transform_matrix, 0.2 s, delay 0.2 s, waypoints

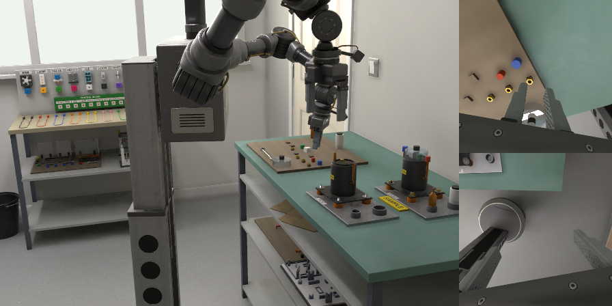R 389 -300 392, 0 0 -100, 50 -87 0, 110. L 464 429 106, -14 6 -99, -40 -92 0, 26. Base. Camera 200 -1598 666, -4 96 -28, 100 3 -3
right matrix: 0.867 0.498 0.002 0.389 0.498 -0.867 -0.001 -0.300 0.001 0.002 -1.000 0.392; gripper: 0.110
left matrix: 0.907 -0.398 -0.139 0.464 -0.394 -0.917 0.057 0.429 -0.150 0.003 -0.989 0.106; gripper: 0.026
base: 0.000 0.000 0.000

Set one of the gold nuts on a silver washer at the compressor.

right matrix: 0.871 0.492 -0.002 0.390 0.492 -0.871 -0.002 -0.300 -0.002 0.001 -1.000 0.392
left matrix: 0.846 -0.512 -0.149 0.452 -0.504 -0.859 0.091 0.440 -0.175 -0.001 -0.985 0.057
